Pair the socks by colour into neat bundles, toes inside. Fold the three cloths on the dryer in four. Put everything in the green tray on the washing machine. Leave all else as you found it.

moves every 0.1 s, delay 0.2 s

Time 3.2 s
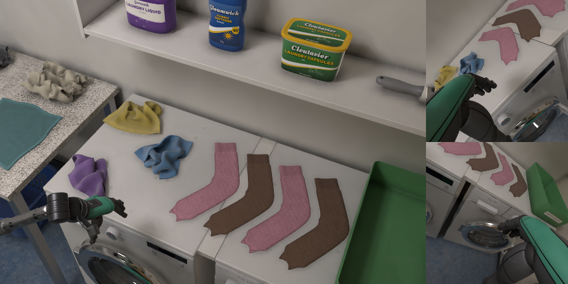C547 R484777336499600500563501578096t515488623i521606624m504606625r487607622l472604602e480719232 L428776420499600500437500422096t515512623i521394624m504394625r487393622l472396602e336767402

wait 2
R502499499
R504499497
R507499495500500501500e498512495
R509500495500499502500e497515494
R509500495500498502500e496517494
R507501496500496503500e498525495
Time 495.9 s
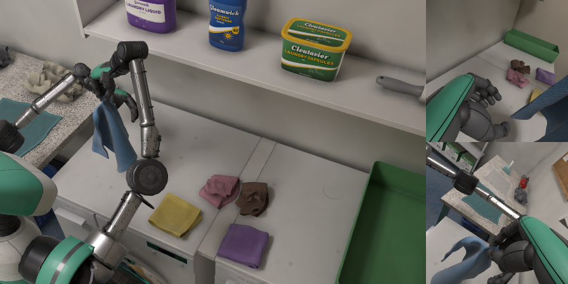C547 R424716494497600502410496544000t520544623i522559627m504547623r487547622l472549609e460724425 L429762516523563426405500470039t515480624i521426625m504426625r488425622l473423609e336755489

L500500498
L500501496
L501502493
L502502490
L503503489
L502504488
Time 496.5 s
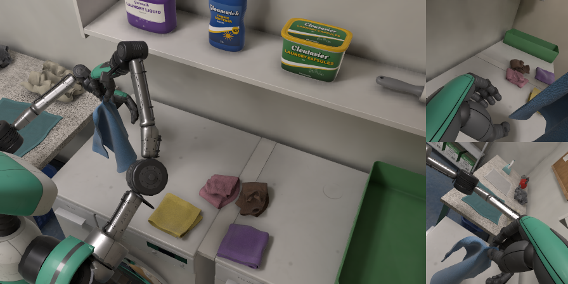C547 R424716494497600502410496544000t520544623i522559627m504547623r487547622l472549609e460724425 L429762514523563426405500470039t515480624i521426625m504426625r488425622l473423609e335756489

L502504487
L502504487
L503504487
L503504487
L502503487499500500500
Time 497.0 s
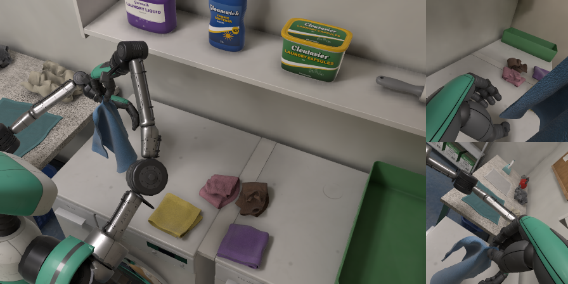C547 R424716494497600502410496544000t520544623i522559627m504547623r487547622l472549609e460724425 L431764508524563426405500470039t515480624i521426625m504426625r488425622l473423609e331759490

L501503490
L501502492
L501501495
L501500497
hold
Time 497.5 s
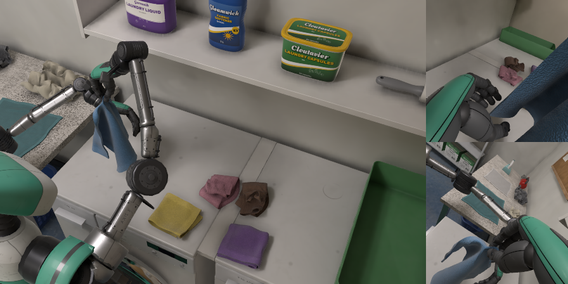C547 R424716494497600502410496544000t520544623i522559627m504547623r487547622l472549609e460724425 L432766503524563426405500470039t515480624i521426625m504426625r488425622l473423609e329762490

L500500499
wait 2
Lt500499500m500501500r500502500
Lt500495500i500504500m500504500r500506500l500504500
hold
Lt500495500i500504500m500504500r500506500l500504500
Lt500496500i500504500m500504500r500506500l500504500
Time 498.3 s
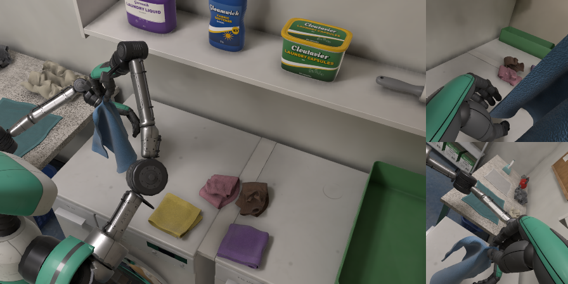C547 R424716494497600502410496544000t520544623i522559627m504547623r487547622l472549609e460724425 L432766503524563426405500470034t515478624i521428625m504429625r488429622l473426609e329762489

Lt500496500i500504500m500504500r500506500l500504500
Lt500496500i500504500m500504500r500506500l500505500
Lt500496500i500504500m500504500r500506500l500505500
Lt500496500i500504500m500504500r500506500l500505500
Lt500496500i500504500m500505500r500506500l500505500
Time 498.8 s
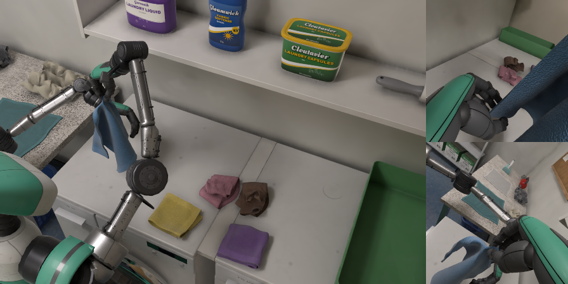C547 R424716494497600502410496544000t520544623i522559627m504547623r487547622l472549609e460724425 L432766503524563426405500470020t515471624i521435625m504435625r488439622l473433609e329762489

Lt500496500i500504500m500505500r500506500l500505500
Lt500496500i500504500m500505500r500506500l500505500
Lt499496500i500504500m500505500r500506499l500506500
Lt499495500i500504500m500505500r500506499l500506500
Lt500495500i500504500m500505500l500506500
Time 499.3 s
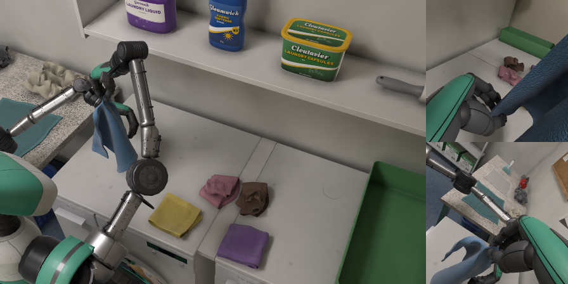C547 R424716494497600502410496544000t520544623i522559627m504547623r487547622l472549609e460724425 L432766503524563426405500470008t516465624i521441625m504442625r487448622l473440609e329762489

Lt500495500i500505500m500505500l500506500
Lt500495500i500505500m500505500l500506500
Lt500493500i500506500m500506500
Lt500494499i500507499m500506499
Li500508498m500504498
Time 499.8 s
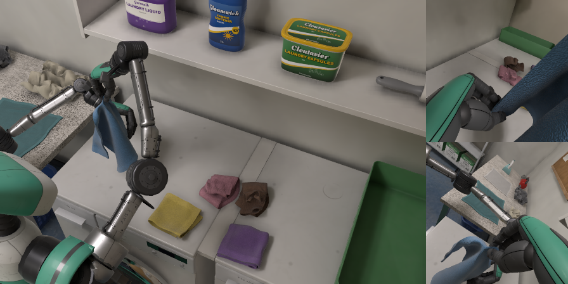C547 R424716494497600502410496544000t520544623i522559627m504547623r487547622l472549609e460724425 L432766503524563426405500470000t515462626i521445626m504448626r487453621l473450610e329762489

Lt501477492i498513495m501508496
Lt503462483i497519491m501511494
Lt505454476i497524488m502513493
hold
Lm503509494
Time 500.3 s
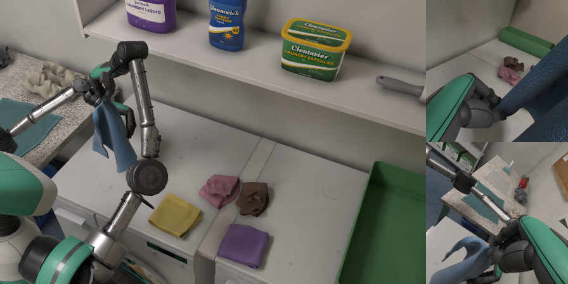C547 R424716494497600502410496544000t520544623i522559627m504547623r487547622l472549609e460724425 L432766503524563426405500470000t517459626i523446627m502454625r487453621l473451610e329762489

hold
hold
hold
hold
hold
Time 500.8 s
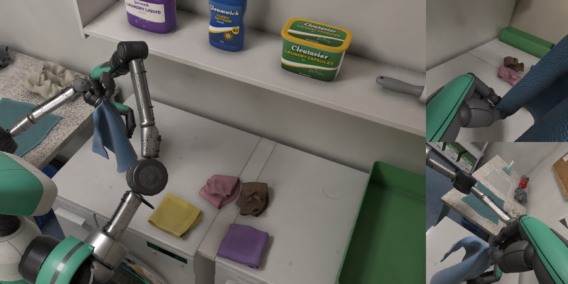C547 R424716494497600502410496544000t520544623i522559627m504547623r487547622l472549609e460724425 L432766503524563426405500470000t516459626i522445627m503454625r487453621l473451610e329762489

hold
hold
hold
hold
hold
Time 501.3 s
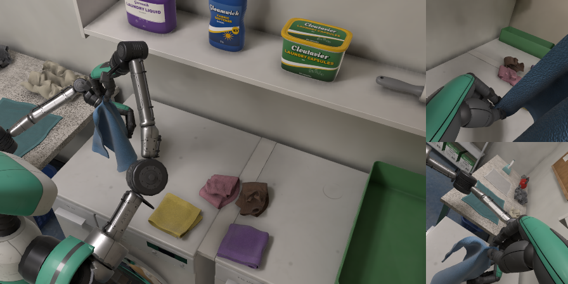C547 R424716494497600502410496544000t520544623i522559627m504547623r487547622l472549609e460724425 L432766503524563426405500470000t516459626i522445627m503454625r487453621l473451610e329762489

hold
hold
hold
hold
hold
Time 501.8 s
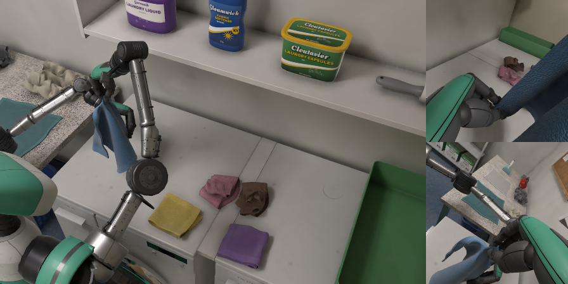C547 R424716494497600502410496544000t520544623i522559627m504547623r487547622l472549609e460724425 L432766503524563426405500470000t516459626i522445627m503454625r487453621l473451610e329762489

hold
hold
hold
hold
hold
